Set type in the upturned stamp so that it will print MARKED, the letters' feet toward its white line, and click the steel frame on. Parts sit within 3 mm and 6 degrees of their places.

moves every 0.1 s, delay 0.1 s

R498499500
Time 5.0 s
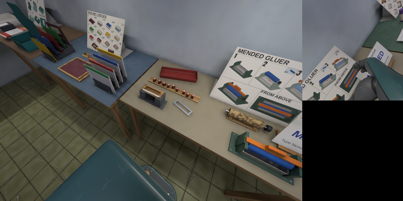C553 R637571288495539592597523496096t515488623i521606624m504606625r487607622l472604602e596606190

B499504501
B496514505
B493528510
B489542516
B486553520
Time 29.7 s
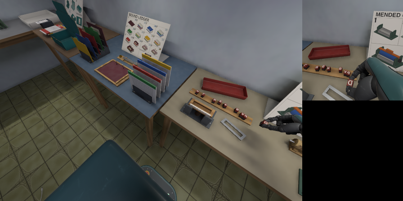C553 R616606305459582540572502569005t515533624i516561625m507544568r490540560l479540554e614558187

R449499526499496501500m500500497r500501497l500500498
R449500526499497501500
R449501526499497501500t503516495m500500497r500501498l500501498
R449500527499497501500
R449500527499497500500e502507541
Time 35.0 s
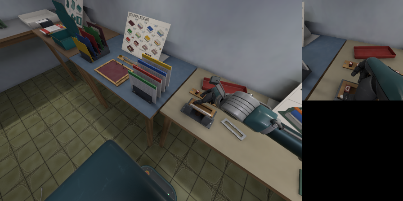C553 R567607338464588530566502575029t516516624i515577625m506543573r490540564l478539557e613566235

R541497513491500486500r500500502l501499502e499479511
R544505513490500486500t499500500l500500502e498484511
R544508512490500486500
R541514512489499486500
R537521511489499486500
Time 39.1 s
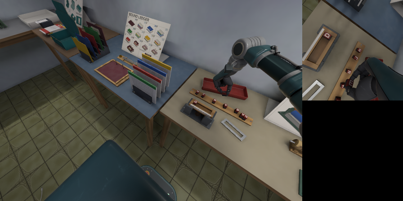C553 R591607345550579465437561548004t515533624i515561625m507543565r490541557l479540552e591549272

R480498491490461511500
R480500490491461512500
R480498490492461514500m500501499r500501499l500501499
R479499490493461516500
R480499490494462518500e494506505
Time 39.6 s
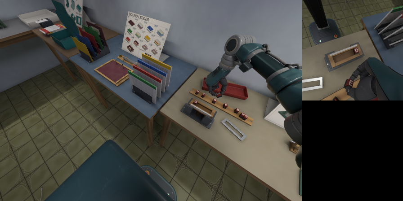C553 R582606341549586486413548490005t515533624i515561625m507545563r490542556l478542551e588552274

R479500490496463519500e495507505
R479499490497464521500e496507502
R476501488498465522500e497506503
R475503488499467522500e497505503
R475506489500477516500e499506501
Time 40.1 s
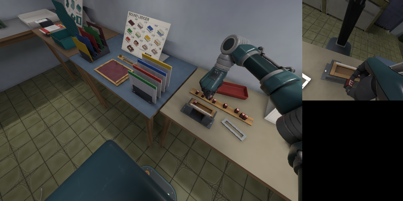C553 R570606336518598504427516433005t515533624i515561625m507545562r490542556l478542551e587555275

R477509491500489509500e500507500
R485507495500497503500e500505499
Re498503502
hold
R499499499500500500500
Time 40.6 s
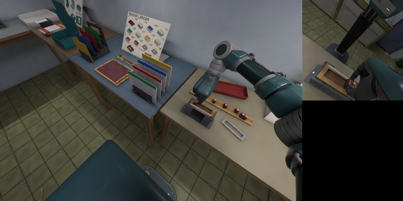C553 R562610334505600506437508423005t515533624i515561625m507545562r490542556l478542551e588557274

hold
hold
R499500500
R498502500501501499500
R498505500502501498500
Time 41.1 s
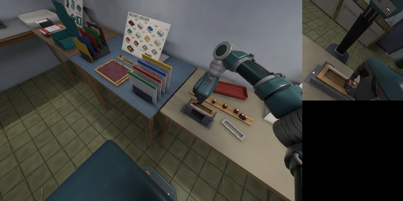C553 R562610334506600507437509423005t515533624i515561625m507545562r490542556l478542551e588558274

R498506499502501498500
R497506499502501498500
R496505499
R496505499501501499500
R496505498
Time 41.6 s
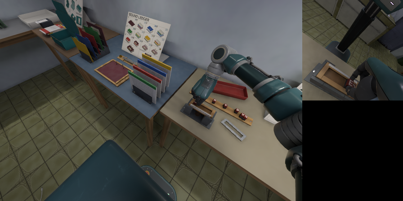C553 R561614334509599509436513424005t515533624i515561625m507545562r490542556l478542551e589559273

R497505498
R498504499499500501500
R499504500497500502500
R499504501496500503500
R498504502496500503500
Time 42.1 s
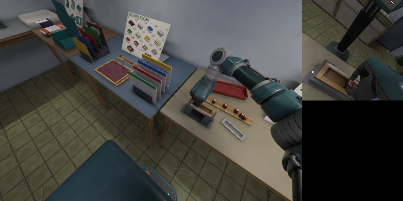C553 R561616333506600506435508424005t515533624i515561625m507545562r490542556l478542551e588561274

R499502502497500502500
hold
R499501500
hold
Rt502516495i503485495
Rt501508498i501493498
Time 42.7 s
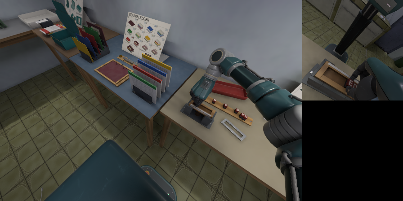C553 R561616334504600503435505424005t515533624i516561625m507545562r490542556l478542551e586562276

R499500500t500499500i500501500
R499499500
Rt500499500i500502500
R499498499t500499500i500502500
R499498499t500497500i499503500
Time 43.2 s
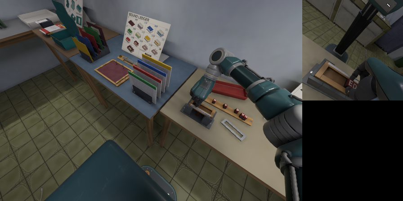C553 R561616334504600503435505424009t515530624i516563625m507545562r490542556l478542551e586561275

R499497499t500491500i499509500m500500502r500498503l500499501
R499496499t500486500i500514500m500498507r500498506l501498505
R499489500i500511500m500499505r500499505l500498504
R499480500500502499500m500500506r500500503l501498506
R505478500501512492500i500502500m499500506r500500502e506483498
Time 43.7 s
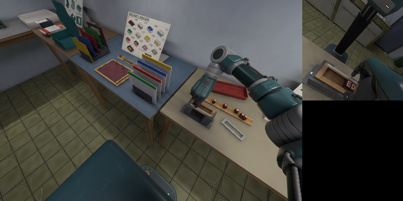C553 R561610334506600503434506426029t515516624i515577625m507544569r490541561l478539556e586559275

R514484502502525484500r500500502l501499504
R522491503503535479500r500500502
R524498504504539479500r500500502
R524501504505540481500m500500501r500500502e513490488
R522502505506541484500r500500502e512489488
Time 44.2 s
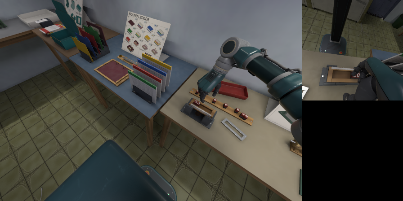C553 R572607336537593496410534473030t515516624i515578625m506544574r490541564l479539559e593551270

R522502505507542486500
R521502504508542488500
R521502504510542491500
R521502504512542493500e515493481
R522504504513543495500
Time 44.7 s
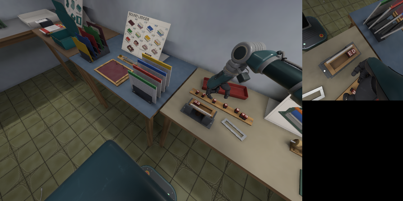C553 R585608338544587477425549545030t515516624i515578625m506544574r490541566l479539559e600547261

R522505503514542498500
R522507502515542500500
R522508502516541502500
R522511502517541505500e514505476
R522515501519540507500
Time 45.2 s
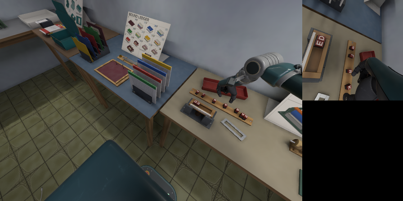C553 R597613339520595477486526596030t515516624i515578625m506544574r490541566l479539559e608548249

R523518501520539509500
R522522500521537510500
R522524500518529509500
R519524501511517506500
R513517501505507503500
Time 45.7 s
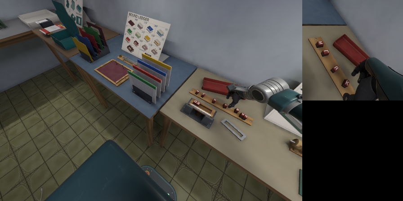C553 R608625341500600500532500595030t515516624i515578625m506544574r490541566l479539559e613558238

R505507501
hold
hold
R499500499
hold
hold
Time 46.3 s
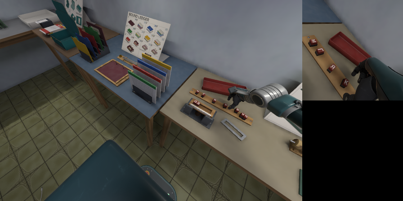C553 R609626341500600501532500595030t515516624i515578625m506544574r490541566l479539559e613559237

hold
R499499500
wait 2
R499501500t500501500
R499507504t500505500i500495500
R499515507499500499500
R499518507t500505500i500495500
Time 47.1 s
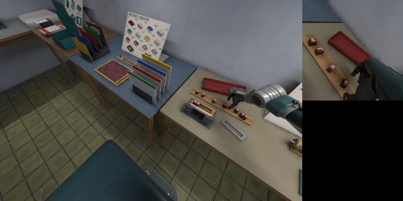C553 R609630343500600500532500595024t515520624i515574625m506544574r490541566l479539559e612561239

R499515504t500504500i500495500e497504506
R499509500t500504500i500495500
R499504499t500504500i500495500
Rt500504500i500495500
Rt500504500i500495500
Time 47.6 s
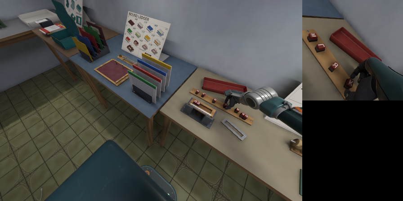C553 R609633343500600500532500595015t515525624i516567625m506544574r490541566l479539559e611562241

Rt500504500i500495500
Rt500505500i500495500
Rt500505500i500495500
R498497500t500505500i500495500
R498485500499498499500t499505500i500494500
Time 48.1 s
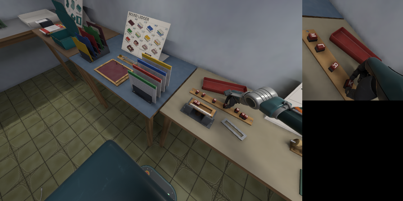C553 R609632343500600500532500595007t515530625i516562626m506544574r490541566l479539559e611562241

R498471500497495498500t500506498i501494498m500500499
R497463501490483494500t501512496i502488495m500500497r500500497l500501498
R494463502482471490500t502517494i503483493l501500497
R490466503479464489500m500500497
R487470501480461490500t502517494m500500497r500500497l501501497
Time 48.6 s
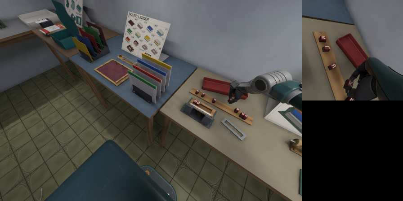C553 R608615343519596479492522597005t515532624i516560625m506544571r490540563l479539557e609551247

R483476497481460493500m500500497l501500497
R480480495482459495500m500500497r500500497e484489526
R477485494484458497500m500500497r500500497l500500498e485491523
R475488494485458498500
R475493493486458501500t502516495m500500497r499501497l500501498
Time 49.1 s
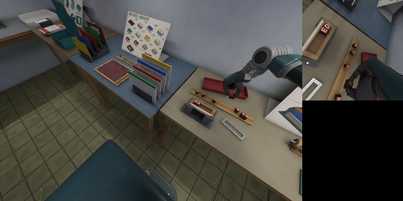C553 R599607341541588475439547564005t515532624i516560625m506544567r491540559l479539553e602547259

R474497493487457503500
R475499492489457506500m500500497l500501499
R474499492490458508500e487503516
R475499491491458511500
R475498491492458512500m500501498r500501499l500501499
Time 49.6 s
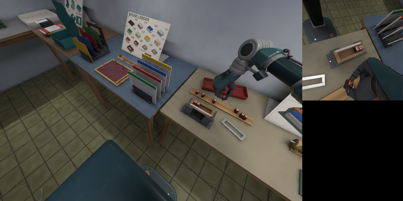C553 R586606337543590495410542486005t515532624i516560625m506544564r490541557l479541552e596549266

R474500491493459515500
R473500492494460517500
R471501491495461520500e489509511
R469503490496463520500
R470506491498474515500
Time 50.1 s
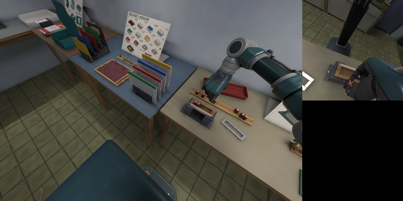C553 R570607333511599507433512427006t515532624i516560625m506545562r490542556l478541551e591553271

R473509493499487508500
R483507496499496503500
hold
R499500499500500500500
hold
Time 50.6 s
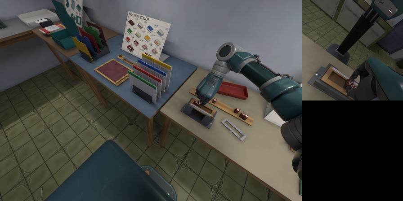C553 R565610331506600506437508423006t515532624i516560625m506545562r490542556l478541551e591556272

hold
hold
R498502500501501499500
R497504499502503498500
R497506498502503498500
R497505498502503499500
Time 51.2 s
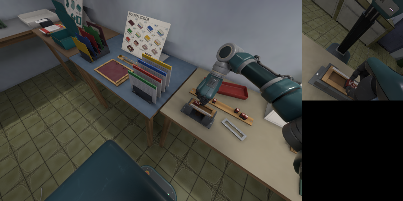C553 R565611331508599508435511425006t515532624i516560625m506545562r490542556l478541551e592557271

R496505499
R496505498
R496505498
R497505498
R498504500498500502500
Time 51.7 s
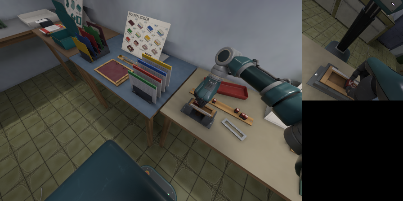C553 R564613331508599509434512426006t515532624i516560625m506545562r490542556l478541551e593559270

R499504501497500503500
R499504502496500503500
R499503502496500502500
hold
Rt503516495r500501500
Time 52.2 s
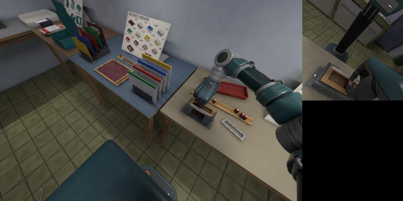C553 R563616331504600504434505425006t515532624i516560625m506545562r490542556l478541551e590561272

R499500499
hold
Rt502511497i502489497
R499499500t500503499i500497499
Rt499499500i500501500
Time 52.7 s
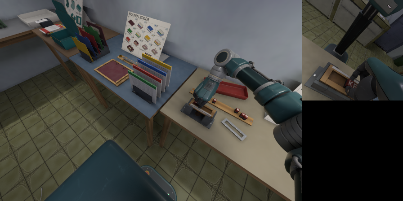C553 R563615331504600504434505425006t516532624i516560625m506545562r490543556l478541551e590560272

R499499500t499499500i499501500
R499498499t500498500i500502500
Rt500498500i500502500
R499497500t500493500i500508500m500500502r500499502l500499501
R498496500t500488500i500513500m500499507r500500504l501497503
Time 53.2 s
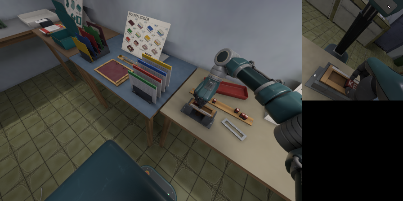C553 R564615331504600504434505425011t515529624i516563625m506545562r490543556l478541551e590560272

R498493500t500488500i500513500m500499505r500499504l500498505e499493501
R498485499500501500500m500500506r500497504
R501479501500507497500m500500506r500497504l500500502
R506480504501521491500r500498504l500501503
R511486507502534486500m500499504r500500502
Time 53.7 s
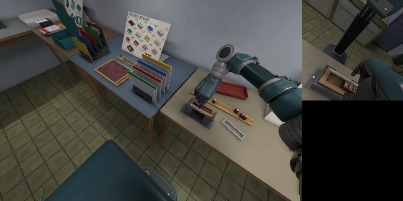C553 R565608332510599503425509434030t515516624i515577626m506544572r490539563l478539556e591556271

R515494509502540485500r500500502e511488490
R515500510502541487500r500501501l501500501e510490489
R515502510502542490500r500501502e510494490
R515501509503543492500e512496487
R516501509503544495500l500499501e512496487
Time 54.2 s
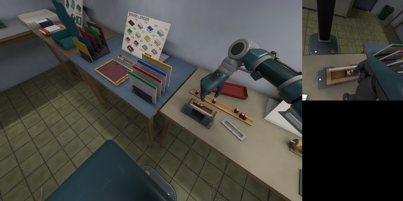C553 R573607336528596492404528494030t515516624i515578626m506543574r490540565l479540558e597551265

R515501509504544497500
R515502509504544500500
R515503508504543502500
R516505507505543505500e514501480
R516506506506543507500
